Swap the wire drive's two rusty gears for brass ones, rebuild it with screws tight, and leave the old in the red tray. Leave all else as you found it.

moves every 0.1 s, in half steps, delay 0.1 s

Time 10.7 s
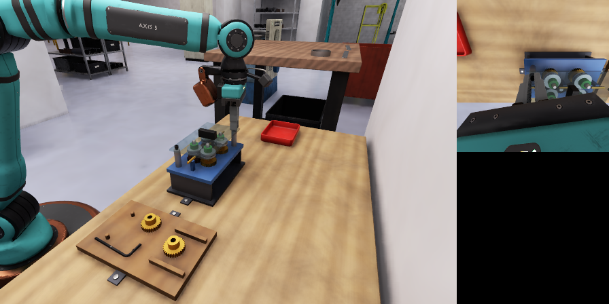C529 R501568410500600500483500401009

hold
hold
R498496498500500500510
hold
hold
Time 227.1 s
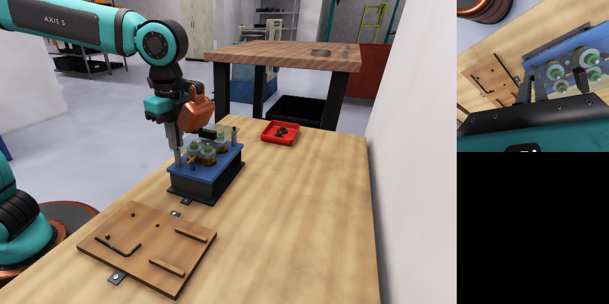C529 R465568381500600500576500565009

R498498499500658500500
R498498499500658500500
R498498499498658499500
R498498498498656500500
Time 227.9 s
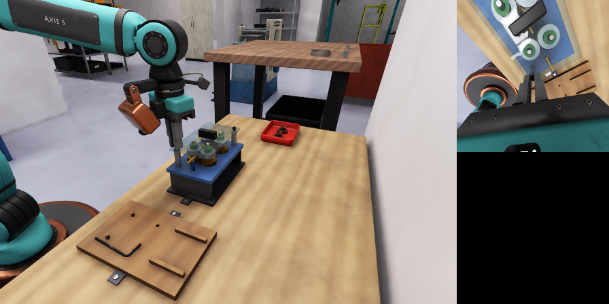C529 R465568381500600499565499424009

R498498499500612500500
hold
hold
hold
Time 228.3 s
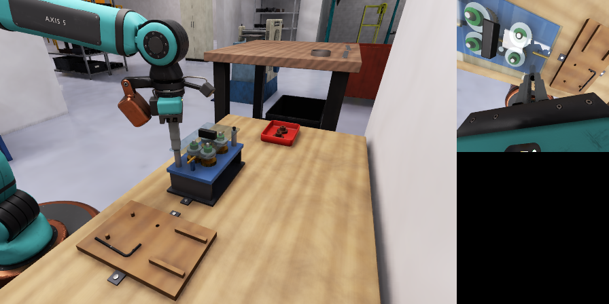C529 R465568381500600499514499401009

hold
hold
R498498498500500500510
hold
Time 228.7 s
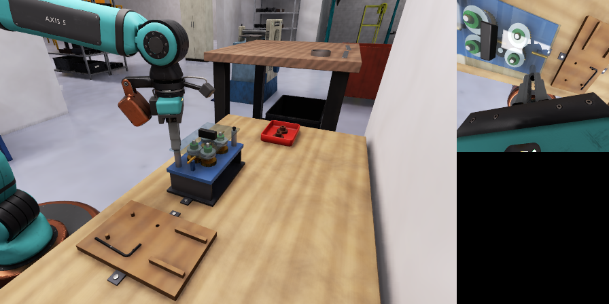C529 R465568381500600499511499401009

hold
hold
R498496500500492500500
R498496502500454500500
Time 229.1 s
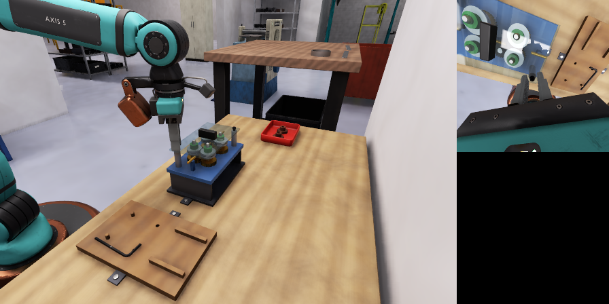C529 R465568381500600499512499401019

R498496500500408500500
R498498500500372500500
R498498499500352500500
R497498501500346500500
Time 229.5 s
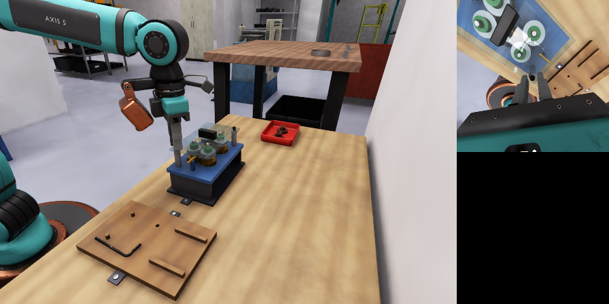C529 R465568381500600500562500422019

R497498500500344500500
R497498500500344500500
R497498499500344500500
R498498501500342500500
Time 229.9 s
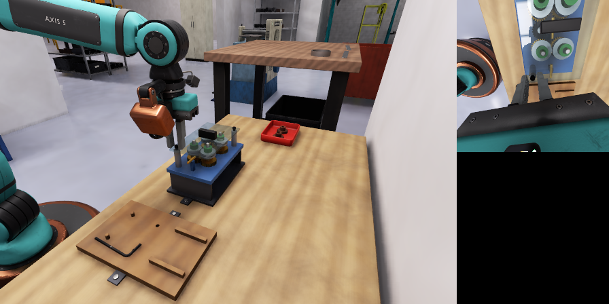C529 R465568381500600500598500483019

R498496500500342500500
R498496500500342498500
R498496499501344498500
R497498501501344498500
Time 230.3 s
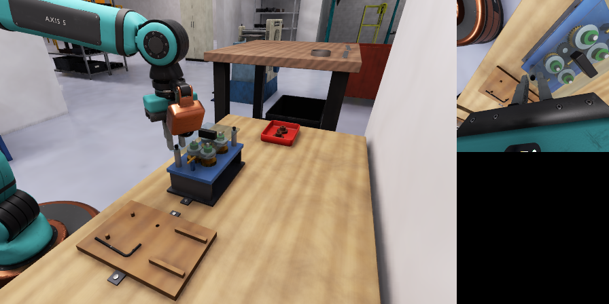C529 R465568381500600500579500562019

R497498500500344500500
R497498499500342500500
R497498499500342500500
R498498500500342500500
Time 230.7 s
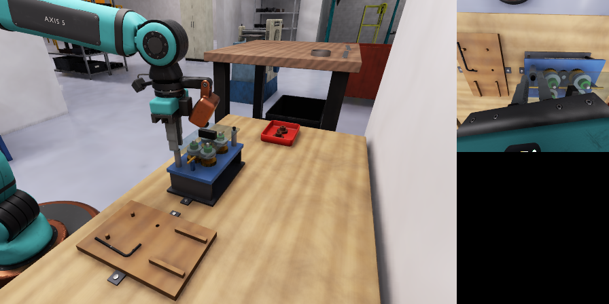C529 R465568381500600500497500600019

R498498500500344500500
R498498500500344500500
R498498499502344501500
R498496499502344501500
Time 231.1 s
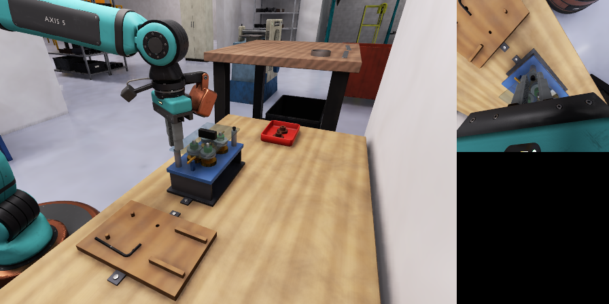C529 R465568381500600500431500573019

R497496500500342500500
R497498499500342500500
R498498501500342500500
R498498500500344500500
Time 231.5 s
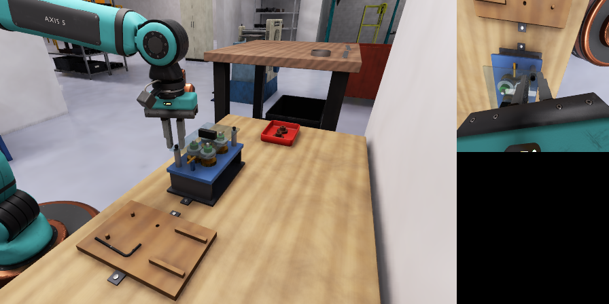C529 R465568381500600500401500487019

R498498500500344500500
R498498499500344500500
R498498499500350500500
R499498499500388500500
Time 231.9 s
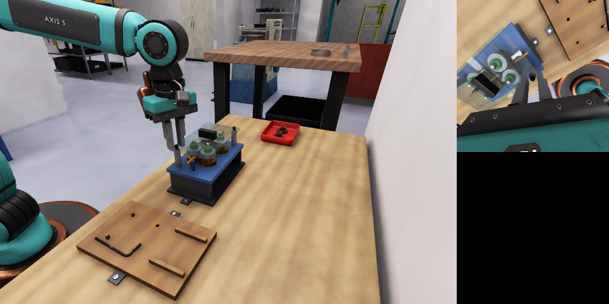C529 R465568381500600500442500418019

hold
hold
R498496501500492500481
hold
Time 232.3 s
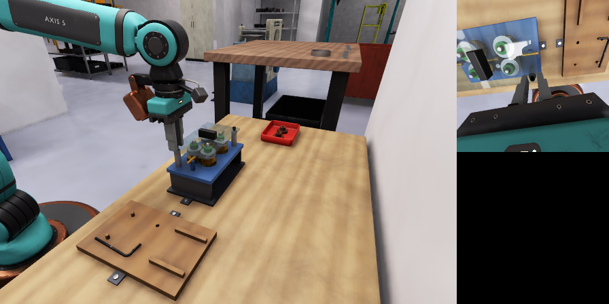C529 R465568381500600500467500405010

hold
hold
R497496499500508500500
R497496499500546500500
R497498499500592500500
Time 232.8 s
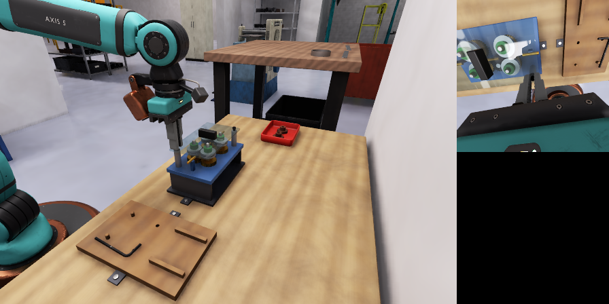C529 R465568381500600500463500407009

R497498499500628500500
R497498499500646500500
R497498500500654500500
R497498500500656500500
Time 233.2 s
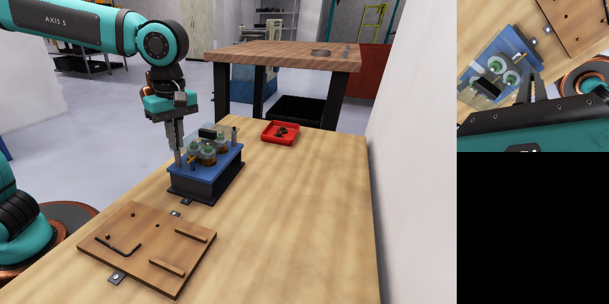C529 R465568381500600500417500445009

R498498499500656500500
R498498499500656500500
R498498500500656500500
R498498500500658500500
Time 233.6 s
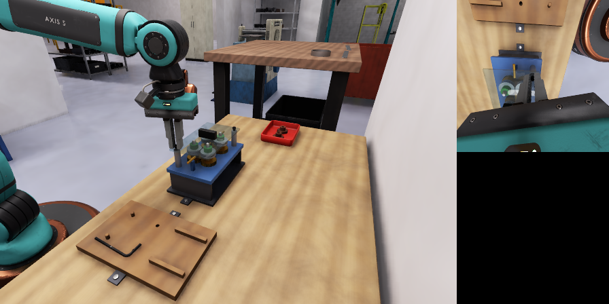C529 R465568381500600500406499534009

R497498499500658500500
R499498498500658500500
R499498499500656500500
R498498499500656500500
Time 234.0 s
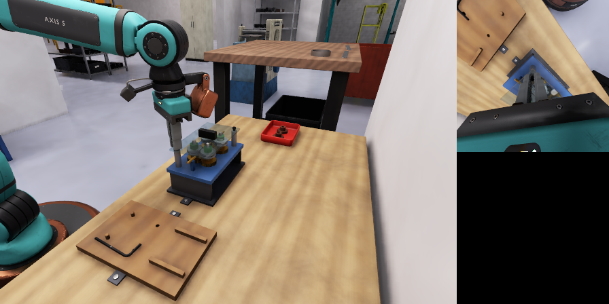C529 R465568381500600501453499588009

R498498499498656499500
R498498500498658500500
R500498498498658500500
R500498498498658500500
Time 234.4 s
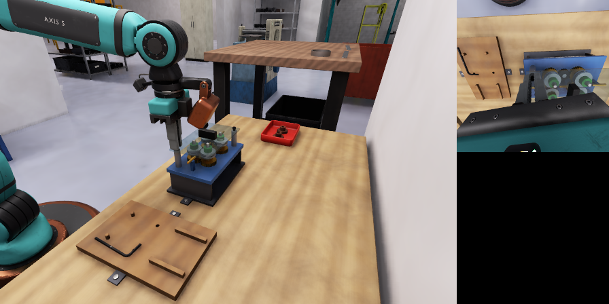C529 R465568382500600501544499590009

R499498498500656500500
R499498498500656500500
R498498499500656500500
R498498499500658500500
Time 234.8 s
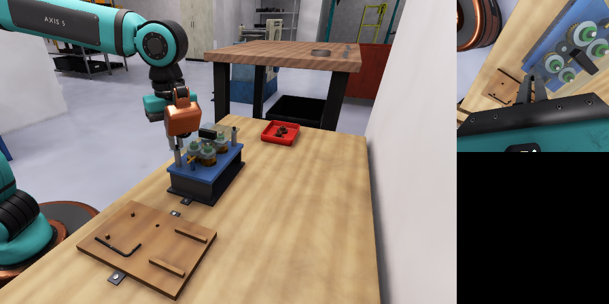C529 R465569382500600500592499538009

R499498498500658500500
R498498498500658500500
R498498498500656500500
R497498499498656501500
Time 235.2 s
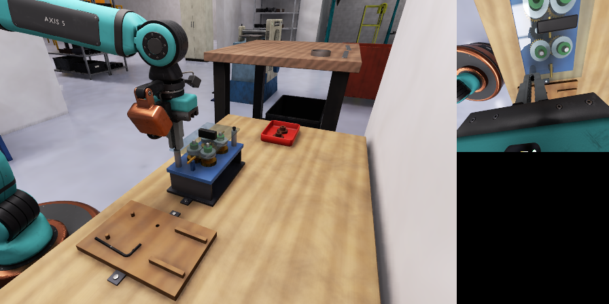C529 R465569382501600500585500448009

R497498499498656501500
R497498497499650501500
R497498498500612500500
hold
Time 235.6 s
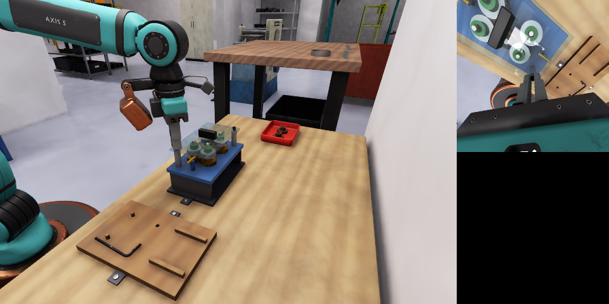C529 R465569381500600499524499403009

hold
hold
hold
hold
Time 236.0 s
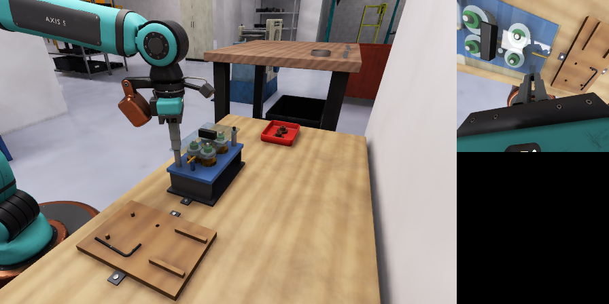C529 R465569381500600499511499401009

R498496498500500500512
hold
hold
R498498500
